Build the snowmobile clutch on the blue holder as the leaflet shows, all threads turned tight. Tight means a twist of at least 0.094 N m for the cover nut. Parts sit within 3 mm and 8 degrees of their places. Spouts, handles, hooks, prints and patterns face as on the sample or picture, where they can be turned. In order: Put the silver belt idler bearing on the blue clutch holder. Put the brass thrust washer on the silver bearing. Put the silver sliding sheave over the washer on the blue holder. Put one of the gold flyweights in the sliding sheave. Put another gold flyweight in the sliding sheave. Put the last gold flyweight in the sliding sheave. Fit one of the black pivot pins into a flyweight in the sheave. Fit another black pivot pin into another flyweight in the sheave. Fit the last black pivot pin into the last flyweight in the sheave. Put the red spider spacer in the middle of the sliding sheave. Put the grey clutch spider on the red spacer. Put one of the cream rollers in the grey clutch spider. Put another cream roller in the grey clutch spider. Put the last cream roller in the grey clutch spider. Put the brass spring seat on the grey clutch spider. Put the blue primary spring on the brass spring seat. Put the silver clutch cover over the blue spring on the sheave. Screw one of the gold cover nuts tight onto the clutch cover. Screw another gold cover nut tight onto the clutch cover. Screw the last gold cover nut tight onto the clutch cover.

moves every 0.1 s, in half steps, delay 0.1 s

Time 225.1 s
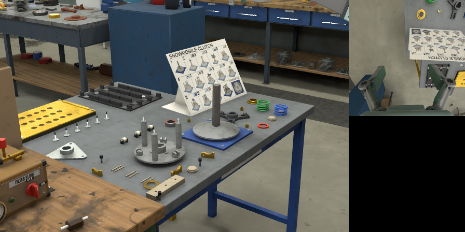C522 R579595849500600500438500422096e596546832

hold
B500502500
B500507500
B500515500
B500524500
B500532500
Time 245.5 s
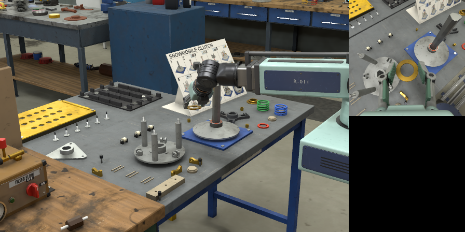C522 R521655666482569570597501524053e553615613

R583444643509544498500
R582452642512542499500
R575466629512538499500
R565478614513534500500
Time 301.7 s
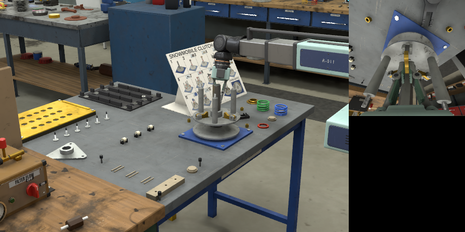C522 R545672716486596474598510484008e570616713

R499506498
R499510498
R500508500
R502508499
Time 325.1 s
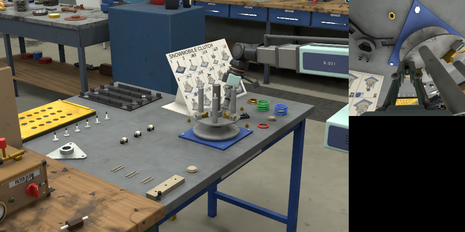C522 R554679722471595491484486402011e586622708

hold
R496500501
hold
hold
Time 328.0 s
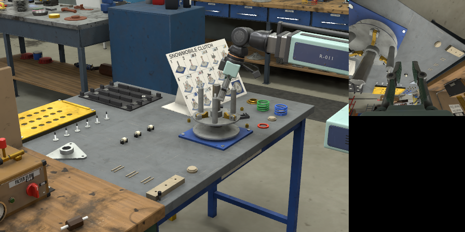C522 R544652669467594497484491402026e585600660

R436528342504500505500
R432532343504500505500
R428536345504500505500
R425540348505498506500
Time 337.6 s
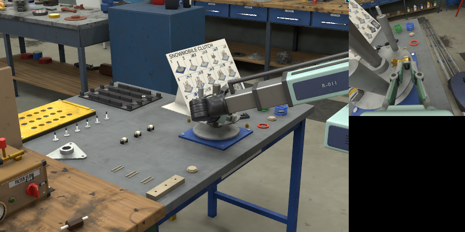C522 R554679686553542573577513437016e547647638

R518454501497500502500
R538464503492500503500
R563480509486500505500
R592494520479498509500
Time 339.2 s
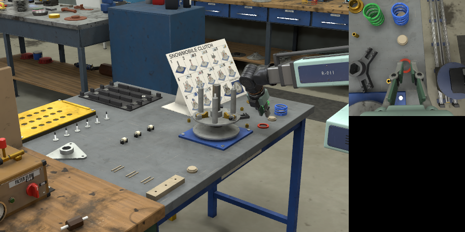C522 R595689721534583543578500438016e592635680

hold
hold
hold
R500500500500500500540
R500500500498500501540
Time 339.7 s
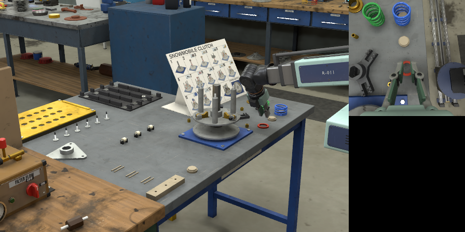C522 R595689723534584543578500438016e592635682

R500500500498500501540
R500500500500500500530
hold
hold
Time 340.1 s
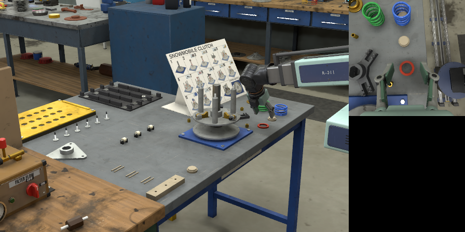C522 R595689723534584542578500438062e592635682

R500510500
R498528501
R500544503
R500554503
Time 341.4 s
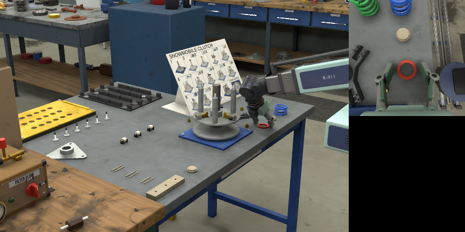C522 R595701724534584543578500438062e592645682

hold
R500500500500500500500
hold
hold
hold
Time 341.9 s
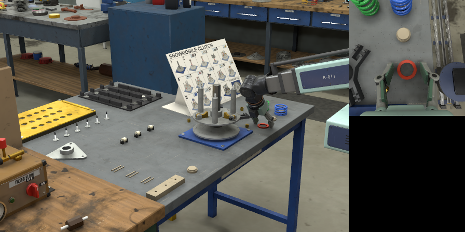C522 R595701724534584543579500438062e592645683

hold
hold
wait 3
R500482500
R500462500
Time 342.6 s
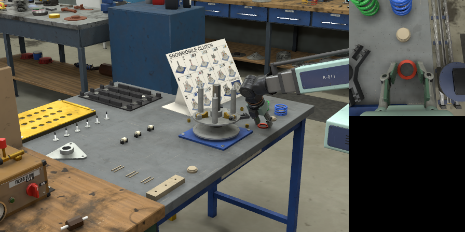C522 R595701724534584543578500438046e592645683

R500432500
R500410500
R500394500
R497384500
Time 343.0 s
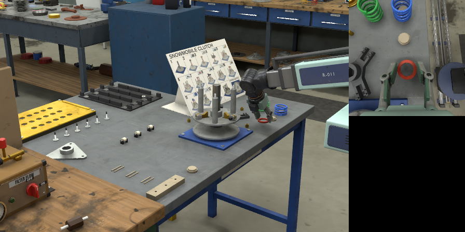C522 R595692724534584542578500438046e592638682

R489382496500502500500
R478386492500504500500
R459392483500508500500
R439398477500512500500
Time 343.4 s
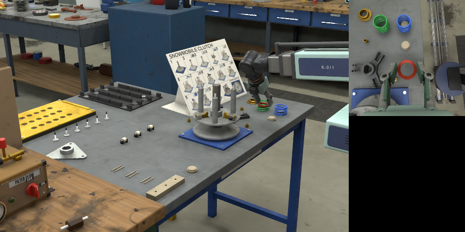C522 R593674723534584542578500437046e592623682

R417400468500516500500
R398400460500520500500
R383404454500524500500
R372412450500526500500
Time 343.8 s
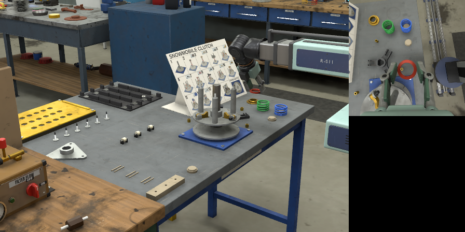C522 R583658719536584540573500432046e581610680

R364430448497526500500
R360446447499528498500
R367466449499526498500
R380484453500524500500
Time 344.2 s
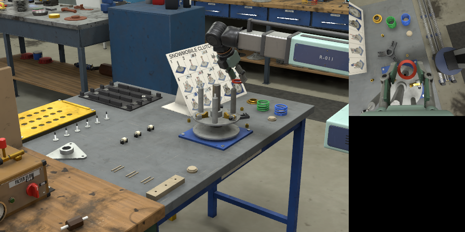C522 R562646711541585534563500423046e559599678

R406496464500518500500
R434504473500514500500
R461504485
hold
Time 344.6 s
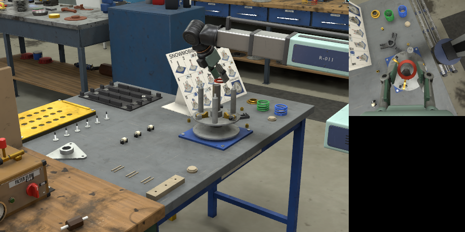C522 R546644705545584529554500416046e542598676

hold
hold
hold
R500508500
R498516501
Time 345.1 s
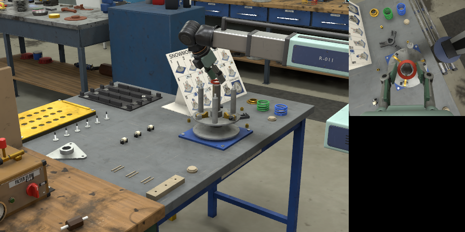C522 R543644704546584528553500415046e539598675

R498522501
R498528501
R500536500
R500550500
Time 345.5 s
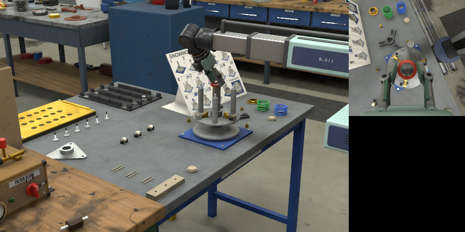C522 R543648704546584528553500415046e539601676

R500570500
R500588500
R500596500
R500594500
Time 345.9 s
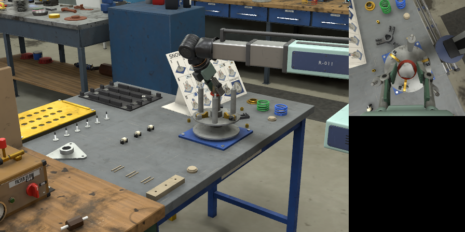C522 R543659704546584528553500415046e539609676

R499578498500500500500
R499558498
R499540498
R500526500
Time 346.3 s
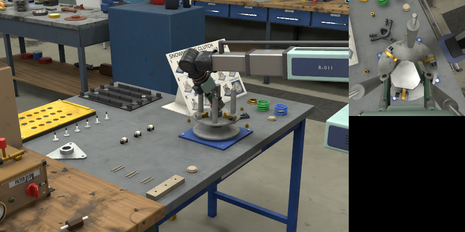C522 R543671704546584528553500415046e539620676

R500516500
hold
hold
hold
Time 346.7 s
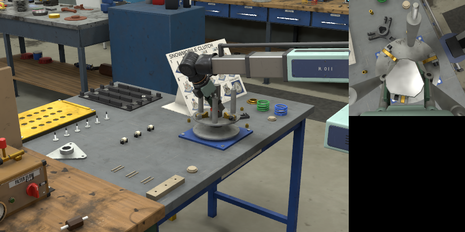C522 R543673704546584528553500415046e539623676

R500502500500500500518
hold
hold
R500500500
hold
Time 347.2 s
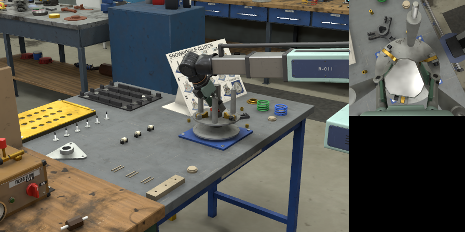C522 R543674704546584529553500415064e539623675

hold
R500496500
R500482500
R500460500
R500424500
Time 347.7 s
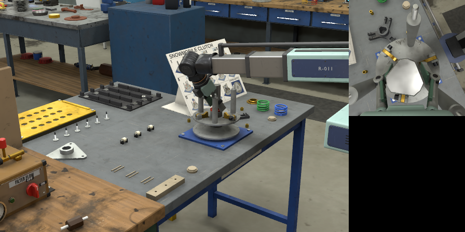C522 R543672704546584528553500415064e539623675

R501396502
R505378506498500501500
R507380512498500504500
R514402525496500508500
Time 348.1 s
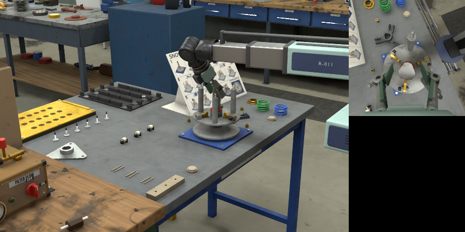C522 R543657704546584528553500415064e539611676

R519434538493500513500
R531468560487500520500
R541496579484500525500
R550530598479500532500
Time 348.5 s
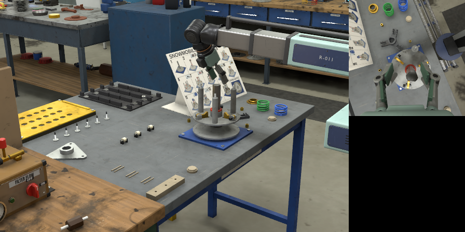C522 R547646710539589524553500415064e544598681

R556560608478500537500
R556590611478502537500
R554612605480502536500
R549626596482502532500
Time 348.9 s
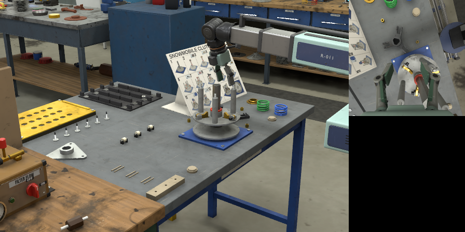C522 R555656727522597513552499415064e559600700

R545632587485500529500
R538626575487500525500
R531614562489500521500
R524592547491500517500
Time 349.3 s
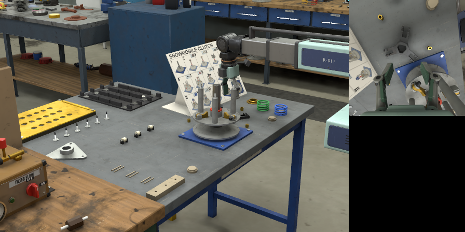C522 R562676740507600504552500415064e573616717

R517568532494500512500
R512540519
hold
hold
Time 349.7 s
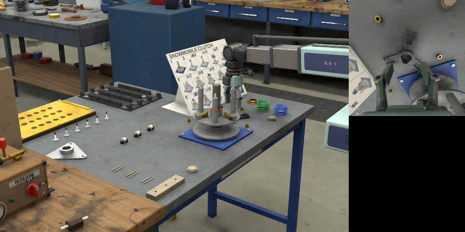C522 R564687745500600500552500415064e579626725

hold
R500502500
hold
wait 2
R498518501
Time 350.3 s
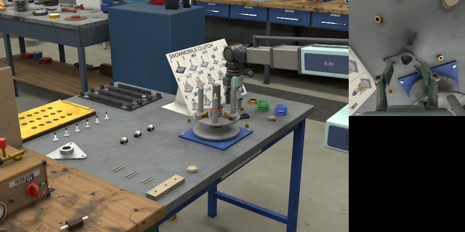C522 R565687746500600500552500415064e579627725

R498536501498500501500
R497552502
R498556501
R498548501
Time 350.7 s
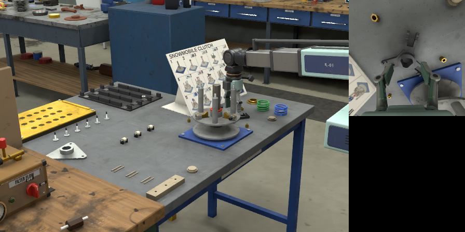C522 R564692746500600500552500415064e579630726

R500538500
hold
hold
R500504500
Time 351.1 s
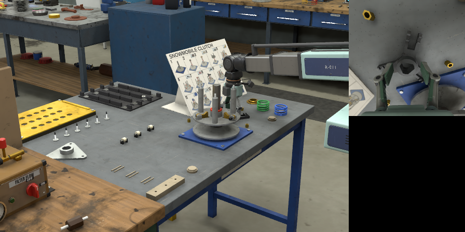C522 R564698746499600500552500415064e579636726

hold
hold
R500500500500500500471
hold
hold
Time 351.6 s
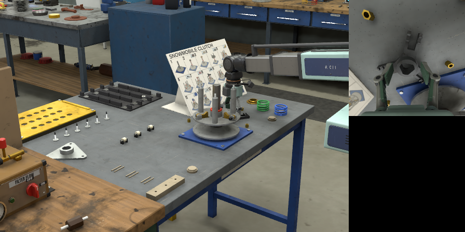C522 R564698746499600500552500415064e579637726

hold
hold
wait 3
R500482500
R500460500
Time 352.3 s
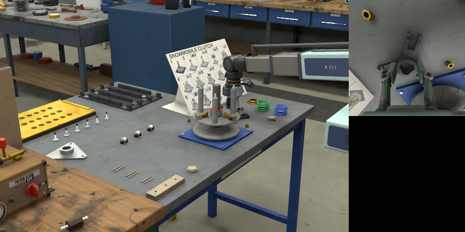C522 R564698746499600500552500415046e579637726

R500428500
R502404499
R500384500
R500374497
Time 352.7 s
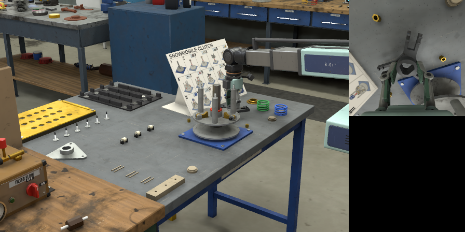C522 R564688746499600500552500415046e579629726

R497374492500504500500
R493376485500508500500
R485376471500516500500
R478372459500524500500
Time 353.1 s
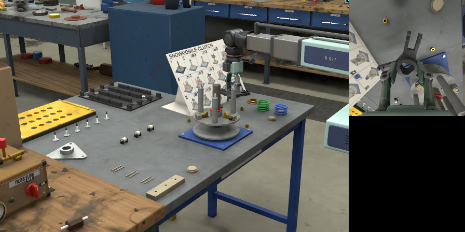C522 R564669745499600500550500413046e579613725

R470368445500534500500
R465370436500540500500
R463390433500542500500
R462418431500544500500
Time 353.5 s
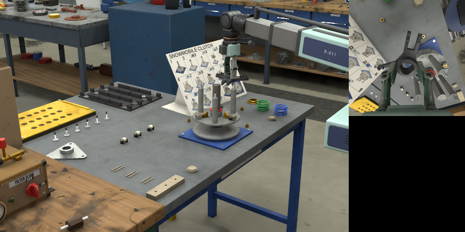C522 R559649737500600500534500406046e576596718

R459452428500548500500
R456478420498552501500
R451494407498562501500
R448502394498568501500
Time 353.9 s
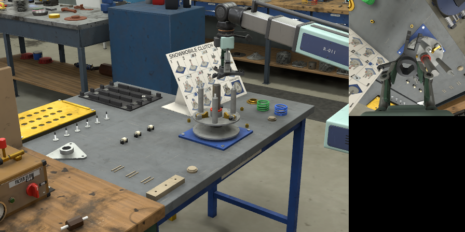C522 R553641725500600500508500400046e571587708

R451506394498570501500
R458506403500564500500
R467504424500550500500
R476502446500536500500
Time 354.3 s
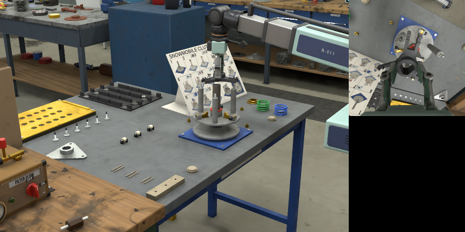C522 R545642709500600500472500404046e565588694

R486500468498522501500
hold
R498498494
hold
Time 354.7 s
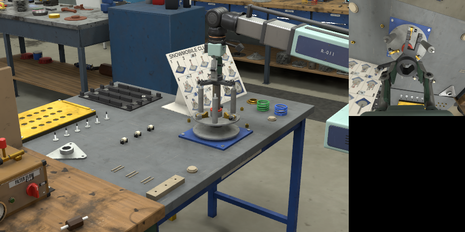C522 R543642704499600500460500408046e563589688

hold
hold
R500506500
R501516502502500499500
R501526502
